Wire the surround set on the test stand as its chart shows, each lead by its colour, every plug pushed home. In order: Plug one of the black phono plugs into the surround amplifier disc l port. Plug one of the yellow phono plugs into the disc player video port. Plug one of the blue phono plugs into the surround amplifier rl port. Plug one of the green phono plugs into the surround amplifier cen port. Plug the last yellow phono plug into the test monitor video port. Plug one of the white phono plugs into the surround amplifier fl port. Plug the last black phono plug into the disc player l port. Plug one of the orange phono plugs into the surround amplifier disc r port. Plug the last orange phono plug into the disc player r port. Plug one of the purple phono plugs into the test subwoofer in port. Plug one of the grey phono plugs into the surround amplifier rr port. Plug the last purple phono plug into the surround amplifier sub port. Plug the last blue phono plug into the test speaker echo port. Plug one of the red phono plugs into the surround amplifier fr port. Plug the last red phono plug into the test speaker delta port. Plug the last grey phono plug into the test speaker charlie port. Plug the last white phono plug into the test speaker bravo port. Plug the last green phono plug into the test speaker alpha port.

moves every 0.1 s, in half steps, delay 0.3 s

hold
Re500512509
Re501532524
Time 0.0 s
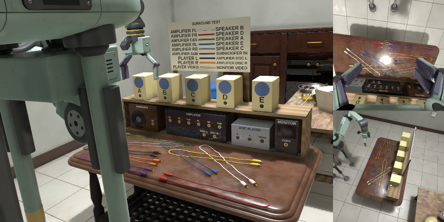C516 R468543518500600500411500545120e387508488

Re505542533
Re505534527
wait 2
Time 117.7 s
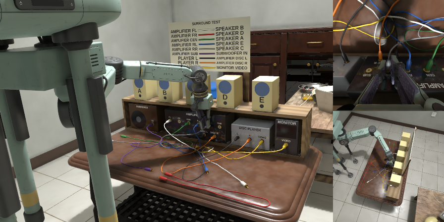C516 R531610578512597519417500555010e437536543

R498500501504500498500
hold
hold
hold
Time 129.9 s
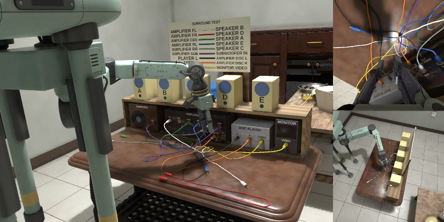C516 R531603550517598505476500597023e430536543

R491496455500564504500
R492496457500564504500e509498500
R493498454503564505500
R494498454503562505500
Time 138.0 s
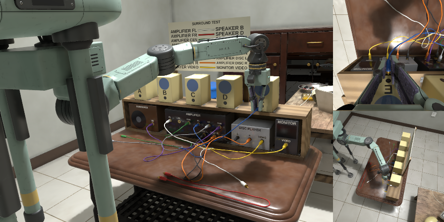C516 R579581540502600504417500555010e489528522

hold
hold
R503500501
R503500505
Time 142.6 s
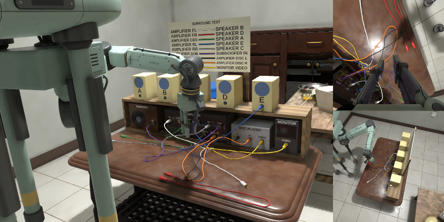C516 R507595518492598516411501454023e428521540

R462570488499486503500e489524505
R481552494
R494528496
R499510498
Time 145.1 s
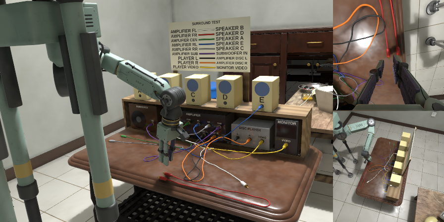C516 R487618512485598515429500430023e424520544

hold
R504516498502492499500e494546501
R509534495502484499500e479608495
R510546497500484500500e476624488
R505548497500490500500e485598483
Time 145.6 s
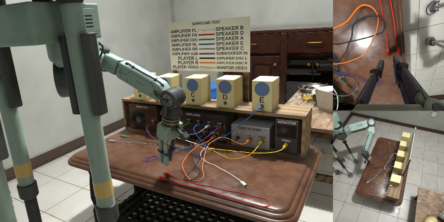C516 R487618512485598515429500429023e424521544

R502542499e491562487
R500532500502498499500e494544488
R500520500e492536488
R500510500500500500500e493528490
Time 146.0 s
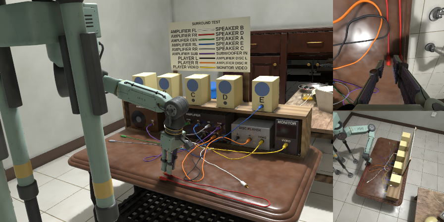C516 R488627511483598513437500423023e420543542

R500504500e495516494
hold
hold
hold
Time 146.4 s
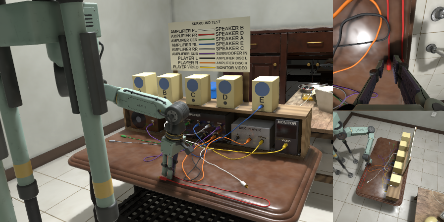C516 R488632511483598514437500422023e418551539

R500502500500500500477
hold
hold
hold
hold
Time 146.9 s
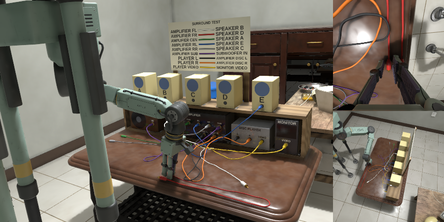C516 R488632511483598513437500422019e418552539

hold
R500492500
R500478500
R500456500500502500500
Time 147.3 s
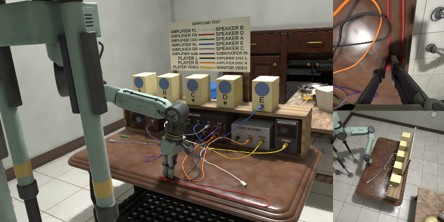C516 R488632512483598514437500422011e418552539

R499432503500504500500
R499412512501516502500e495450512
R499408525501532502500e490434512
R501420547501542502500e475430508
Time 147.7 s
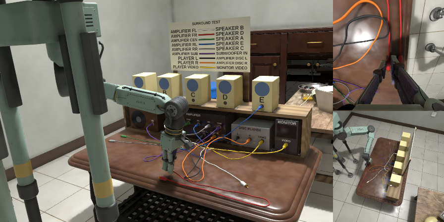C516 R488625511484598514436500423010e417550539

R501444573501548502500e464438500
R503470590501552502500e462448495
R504488597500552500500e462464490
R503498604502554499500e461472489
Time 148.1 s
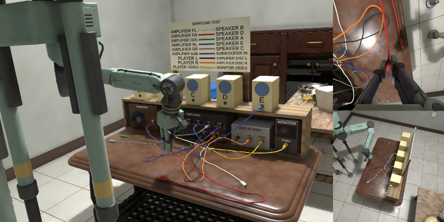C516 R488608517487597518422501438010e414537541

R502504602502552499500e468478489
R502508602502552499500e468484489
R502508602502552499500e476488492
R501508600504552498500e481494494
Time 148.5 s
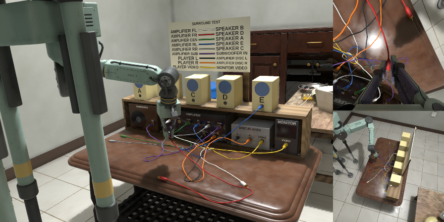C516 R489604541495597522403500478010e405528540

R503510604504552498500e488500495
R504512601502550499500e497504499
R504510601502550499500e505510502
R509512598502544499500e513514504
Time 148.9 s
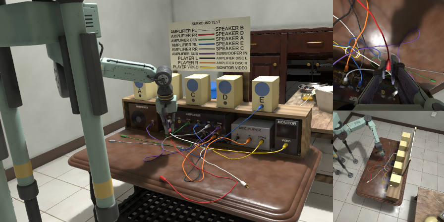C516 R490606563504597523401500517010e400525538

R515516596504532498500e530520510
R518516580502520499500e538520512
R521510559e537516511
R515504530502502499500e523506506
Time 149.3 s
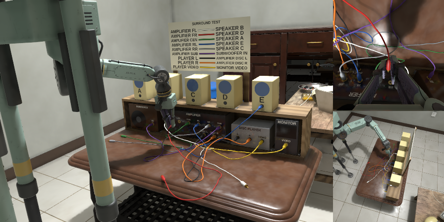C516 R492608586512597521413501549010e402527539

R508502512
hold
hold
hold
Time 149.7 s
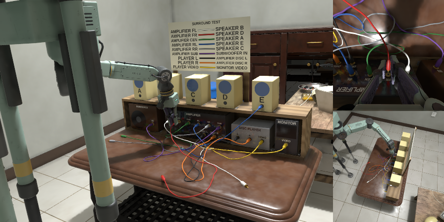C516 R495610597514597520416501555010e409530541

hold
R501500502
R504500504
R506500508
R505500511
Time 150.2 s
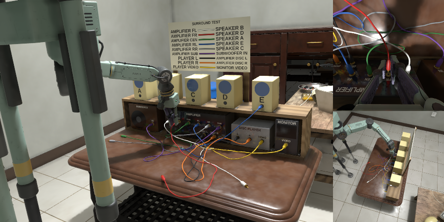C516 R495610597514597521416501555010e410530541

R505498511
R506498508
R507498510
R508498512
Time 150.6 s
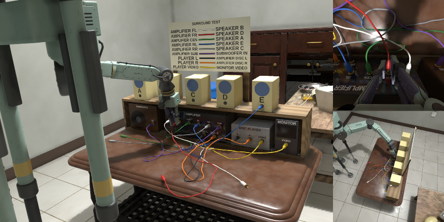C516 R496610599514597520416501555010e411531541

R509498513
R509498513
R509498513
R508498512
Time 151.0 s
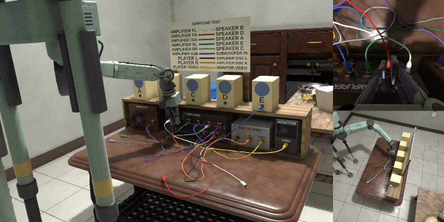C516 R497610600513597519416501555010e413531542

R508498512
R511498512
R500500500502500499500
R500500500504500498500
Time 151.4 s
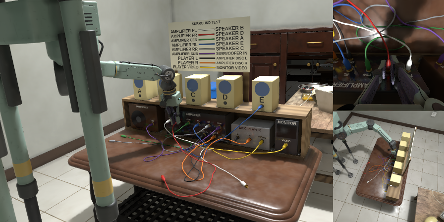C516 R498610601513597519416501555010e415532542

hold
hold
hold
hold
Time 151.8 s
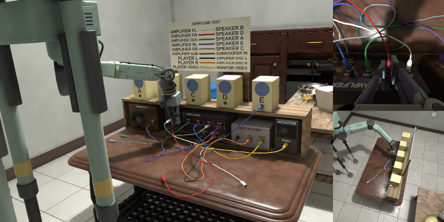C516 R498610601513597520416500554010e414532542

R502498499502500499512
hold
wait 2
R498498496
R491488487
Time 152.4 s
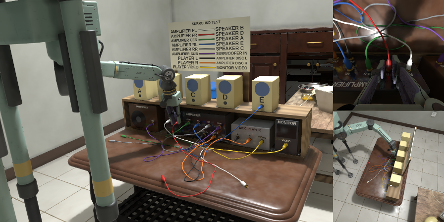C516 R498610601514597521416500555020e414532542

R481480471498498501500
R471478443498496501500e454478489
R467484413496490502500e442474482
R469492390495480503500e449478483
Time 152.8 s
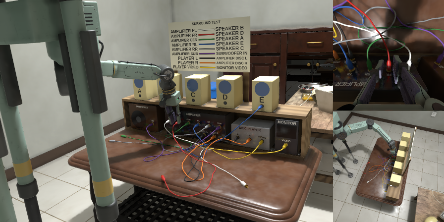C516 R496608599513597521416500554023e413531542

R475496380493472504500e461486486
R481502373489468505500e472494489
R487500377488466504500e484492495
R490504373488466504500e489496496
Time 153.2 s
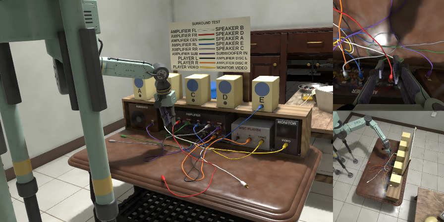C516 R491605582511597520412500547023e402526538

R489506371488466504500e495504498
R491504372488466504500e498510501
R491506372487466502500e505518502
R493510376489466501500
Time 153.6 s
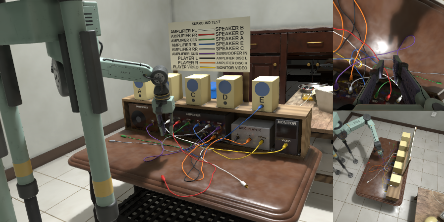C516 R487605555504599515403501524023e397525537

R493518376489468501500
R492532387491474500500
R492546403493480499500e519546502
R496548444496490500500
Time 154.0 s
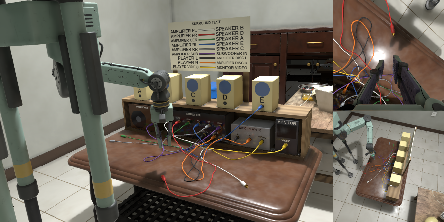C516 R485607524500600508400501496023e397528537

R499538476
R500520491
hold
R500500500
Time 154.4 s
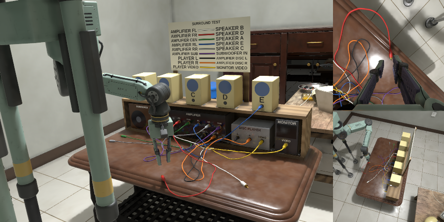C516 R483616507500600504401500484023e401537537

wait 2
R497516495500494500500
R495534491500488500500
R495546491500488500500
R496548493500492500500
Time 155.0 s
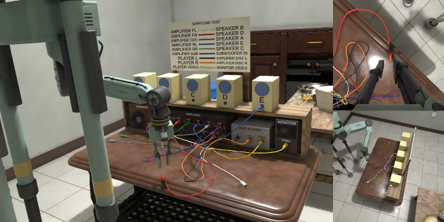C516 R483618506500600504401500484023e401539537

R498540496e503518496
R500530500e504510498
R500518500e502506499
R500510500
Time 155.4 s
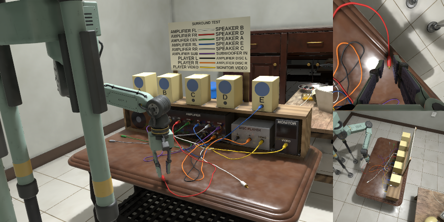C516 R482627504499600504403500476023e401546536

R500504500
hold
hold
R500500500500500500477
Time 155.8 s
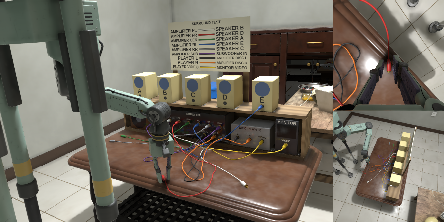C516 R482632504499600504403500476023e402548535

hold
hold
hold
hold
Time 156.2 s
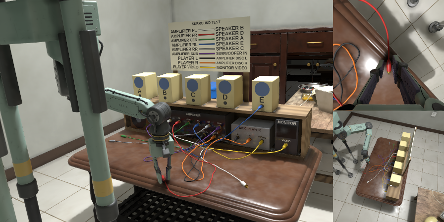C516 R482632504499600504403500476018e402548535

hold
R500496500
R500482500
R500464500
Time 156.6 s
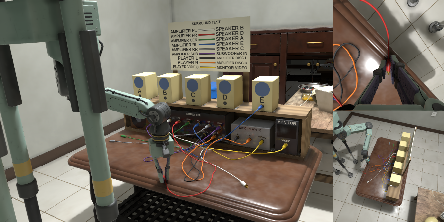C516 R482632504499600504403500476011e402548535

R501436502500502500500
R505410506500506500500e496450511
R519398515500514500500e511434517
R535396529500524500500
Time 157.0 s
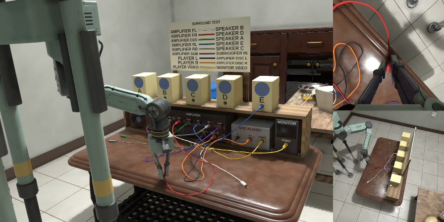C516 R482626504499600504403500476010e401546536

R556408548501532502500
R573428564501534502500
R584446574500534500500
R588458577500532500500e564476517
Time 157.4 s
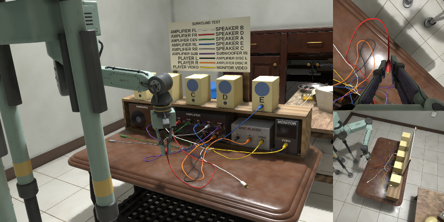C516 R486607508500600504401501486010e403533539

R591464577502534499500e568474515
R589466578504534498500e569480512
R590468580502532499500
R591468582501532497500
